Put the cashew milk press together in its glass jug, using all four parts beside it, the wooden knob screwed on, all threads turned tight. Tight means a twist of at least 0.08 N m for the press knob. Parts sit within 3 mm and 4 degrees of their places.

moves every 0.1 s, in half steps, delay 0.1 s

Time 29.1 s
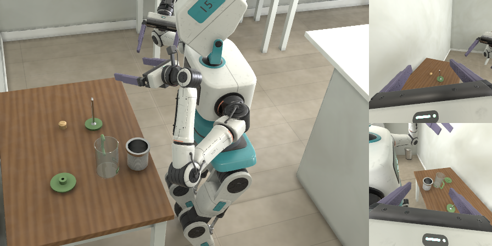C541 R490764647484553416401494514128e496796737 L471735580427534559563502578128e522774497

hold
B502500506
B507500521
B512500539
L498502496 B516501551
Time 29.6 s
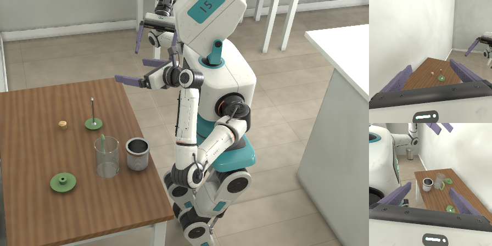C541 R488764644488552416401494510128e492796735 L471735576424534556560502580128e524774496

B517501554
R500500498 B515501546
B509500530
B503500512
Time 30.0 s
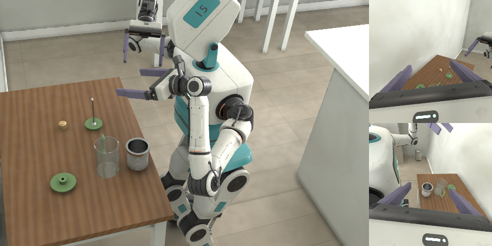C541 R478764629501553415400494495128e469796720 L472735560417534544547501588128e537774489

L502498504
hold
R500500500 L498500500
hold
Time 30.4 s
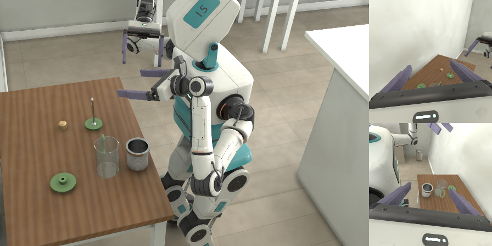C541 R478764629501553415400494495128e466795718 L473735560417534543547502588128e539774489

hold
L500522506498498496500
L499550514497498490500
L495580522493496482500
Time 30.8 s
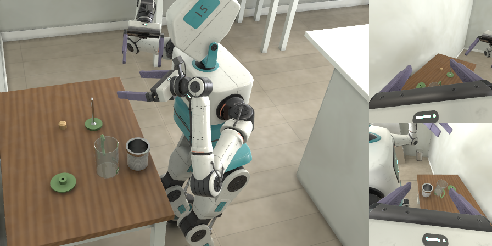C541 R479764629501553415400494495128e466795718 L473738561417536542546501589128e539774489

L491600528491492474500
L488606529490490469500
L493604528488490467500
L499600524488490465500
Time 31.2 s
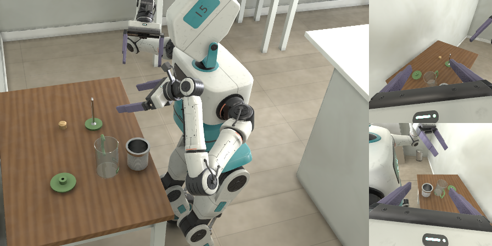C541 R478764629501553415400494495128e466795718 L471760567424555534541499591128e536775490

L503594520488490463500
L511592521488490465500e465482522
L517592521488490465500e473478515
L525594519488492465500e477472517
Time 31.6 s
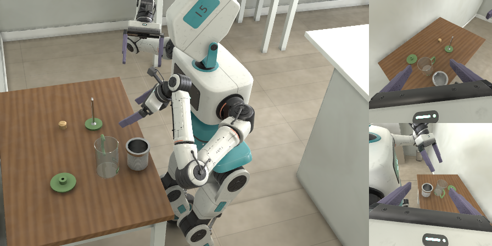C541 R478764629501553415400494495128e466795718 L472781571439576523533498594128e527773495

L531596518488492465500e477480517
L537600518490490465500e477484519
L537604520490490467500e475496519
L529602518491492474500e475518523
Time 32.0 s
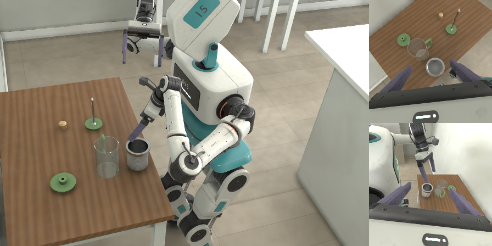C541 R478764629501553415400494495128e466795718 L479803575459591511525499597128e522768498

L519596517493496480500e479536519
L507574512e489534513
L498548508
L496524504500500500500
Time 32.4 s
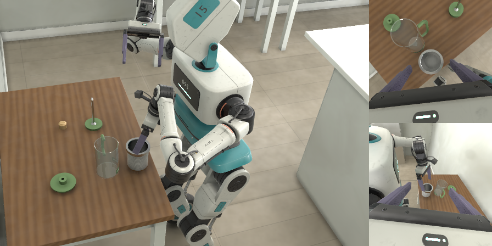C541 R478764629501553415400494495128e466795718 L482821578471595506522500598128e518773503

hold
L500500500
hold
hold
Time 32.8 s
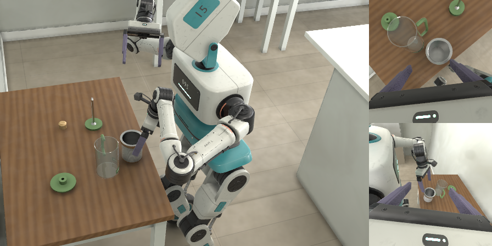C541 R478764629501553415400494495128e466795718 L482823579471595506522500598128e518775503

hold
L491496516500496500500
L480494531500494500500
L474496545500490502500
L471498549500488502500
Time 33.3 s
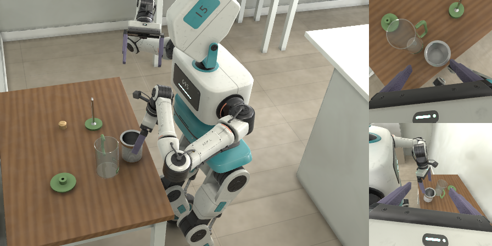C541 R478764629501553415400494495128e466795718 L480822582471595506520500598128e515775506

L478504537500492502500
L487508519502496502500
L494506508
hold
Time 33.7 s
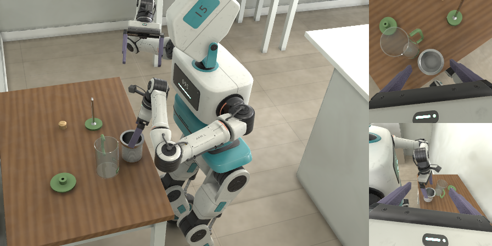C541 R478764629501553415400494495128e466795718 L475823590469595504514500599128e508774515

hold
hold
hold
L494518500
L488536501
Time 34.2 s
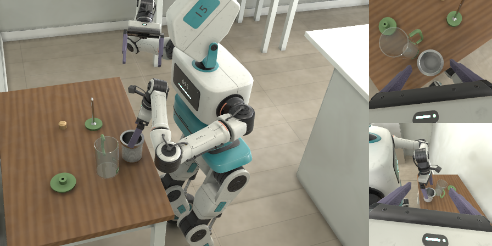C541 R478764629501553415400494495128e466795718 L475823590469595504514500599128e508775515

L486538503
L490528501
L496514502
L498504500
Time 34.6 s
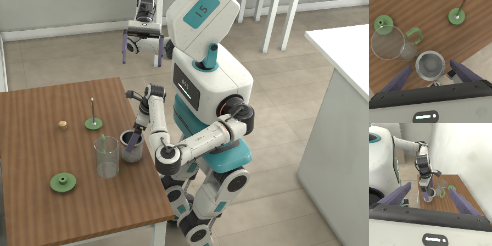C541 R478764629501553415400494495128e466795718 L472831591469595504514500599128e508779515

hold
L500500500500500500460
L500500500500500500460
L500500500500500500460
hold
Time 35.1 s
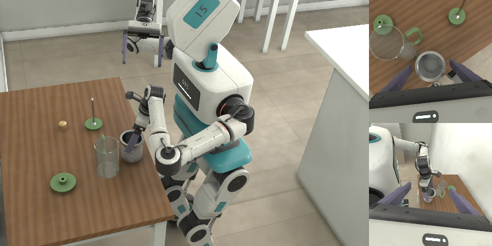C541 R478764629501553415400494495128e466795718 L472831591469595505514500599120e509779515

L500500500500500500460
L500500500500500500490
L500500500500500500490
L500500500500500500490
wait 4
L500480500
L500454500
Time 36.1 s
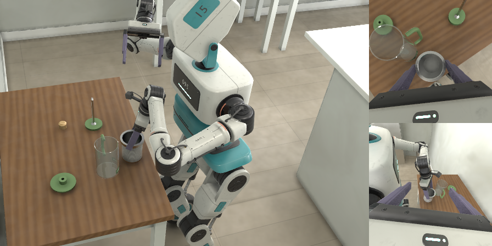C541 R478764629501553415400494495128e466795718 L472831591469595505514500599097e509779515

L500426500
Re500502500 L500406500498498500500e490430505
L498396498e494408508
L494394496500498500500e504404502
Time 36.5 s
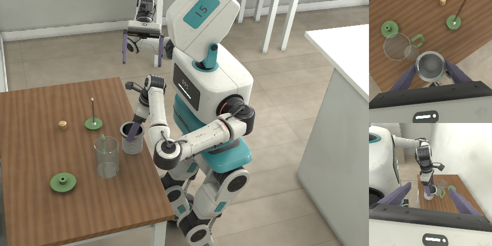C541 R478764629501552415400494495128e466795718 L472817590469595504513500599097e507769516

L487396489502496500500e514410495
L479400479e518424495
L464412464500498500500e527430489
L448430451500496502500e527450485
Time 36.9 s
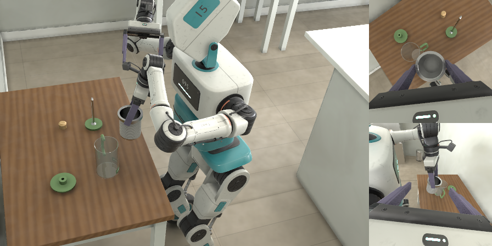C541 R478764629501553415400494495128e466796718 L469794588469595504511500599097e509750516

L437452439500496502500
L431476432
L435504437500498502500
L449526449
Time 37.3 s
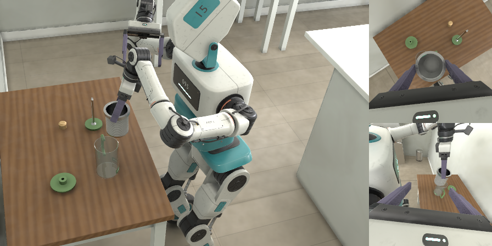C541 R478764629501553415400494495128e466796718 L457783575469595503509500600097e513744512

L470536470
L489534487498498500500
L496520498
L500506500500500500500
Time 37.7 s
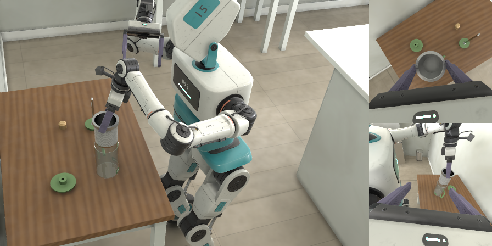C541 R478764629501553415400494495128e466796718 L449789568469595503508500600097e514749510

hold
hold
hold
L502510500
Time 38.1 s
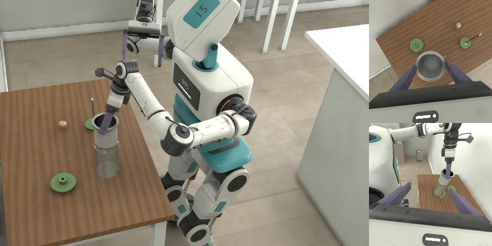C541 R478764629501553415400494495128e466796718 L449790568469595503508500600097e514749510

L502520500
L500524500
L500524500
L500536502
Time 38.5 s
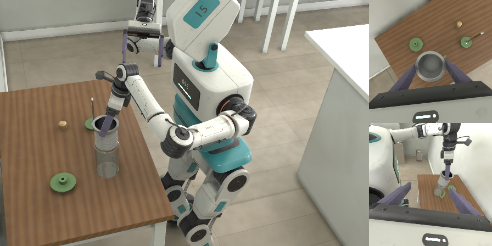C541 R478764629501553415400494495128e466796718 L449794568469595502508500600097e514751509

L500550500
L500560500
L500562500
L500562500
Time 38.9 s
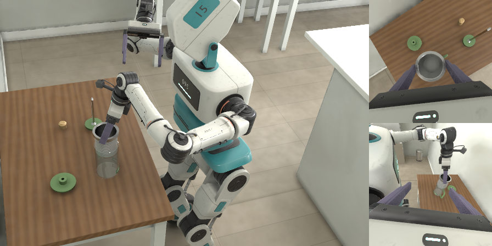C541 R478764629501553415400494495128e466796718 L449804568469595502508500600097e514757507

L502558500
L500542500
L500526500
hold
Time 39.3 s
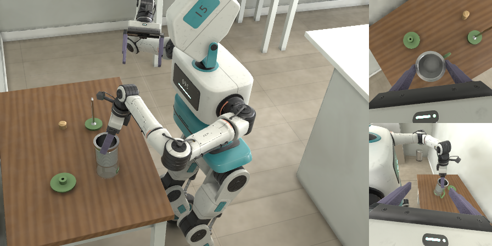C541 R478764629501553415400494495128e466796718 L449816568469595502508500600097e514763506

L502502500
hold
hold
L500502500500500500520
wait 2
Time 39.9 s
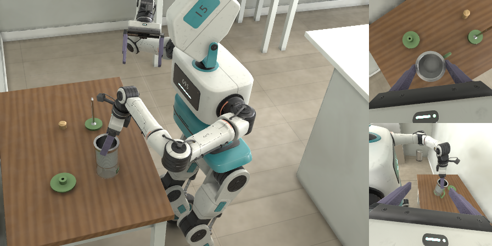C541 R478764629501553415400494495128e466796718 L449818568469595503508500600097e514764506

hold
hold
hold
R500500500500500500460 L500496500
R500500500500500500460 L502480498
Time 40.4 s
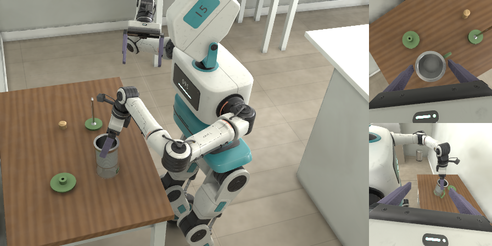C541 R478764629501553415400494495128e466796718 L449818568469595503508500600117e514764506

R500500500500500500460 L506462492500498500500
R500500500500500500460 L517448473500492502500
R500500500500500500460 L529442449500486502500
R500500500500500500460 L536444430500480502500
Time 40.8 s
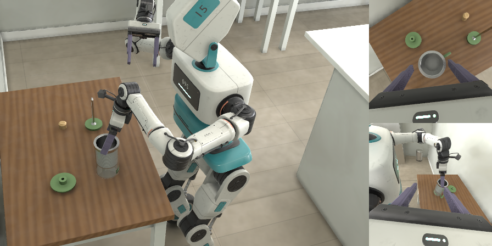C541 R478764629501552415400494495088e466796718 L451811565468595502505500600117e516760504

R500500500500500500460 L536450418498476502500
R500500500500500500462 L537456412498474504500
L539458410498472504500
L541464408498472504500
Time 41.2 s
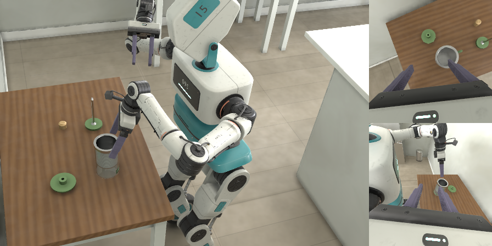C541 R478764629501552415400494495048e466796718 L459799548465594496488500599117e528756495

L539466406498472504500
L539470406500472504500
L541474406500474504500e571494474
L539480406498476502500e569496478
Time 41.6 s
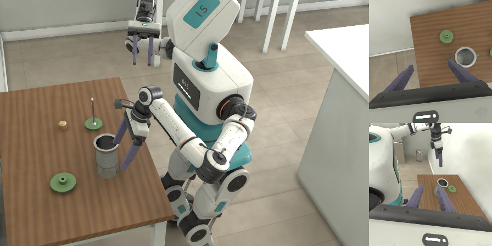C541 R478764629501552415400494495046e466796718 L468792528464592488467500595117e543755487

L537488412498480502500e567502481
L528500433498486502500e551510487
L518508459498492502500
R500500500 L509508480
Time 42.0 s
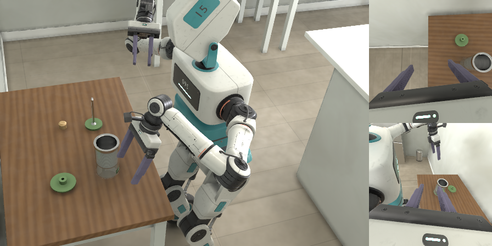C541 R478764629501552415400494495046e466796718 L475789510464591482454500589117e557755483

L502504494
hold
hold
hold
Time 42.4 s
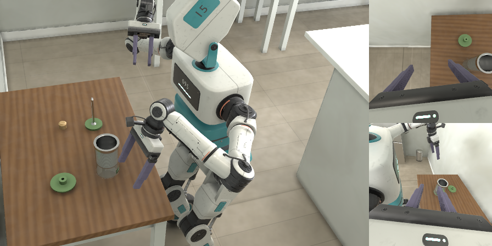C541 R478764629501552415400494495046e466796718 L476790507464591481453500588117e560756482

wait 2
R498502498502502498500
R494504496502502496500e498494500
R492506494504502494500e490496493
R488506491504504492500e488492491
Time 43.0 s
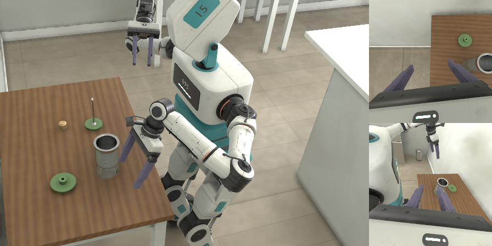C541 R478764628501553415400495495046e466795718 L476790507464591481453500588117e559756482

R487508489507506490500e488490495
R485512489509508488500e488486495
R483514487511510489500e484484493
R481516485511512487500e484484491
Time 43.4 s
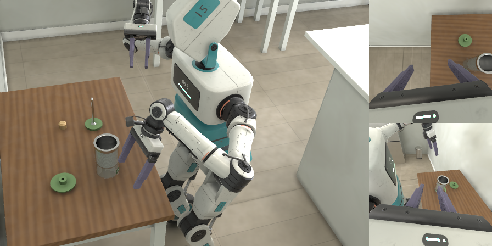C541 R475766626502558418400503499046e464793717 L476790507464591481453500588117e559756482

R477518485513514487500e482482491
R475522485513514487500e485480489
R473524485515516485500e484478493
R469528484517520485500e484474493
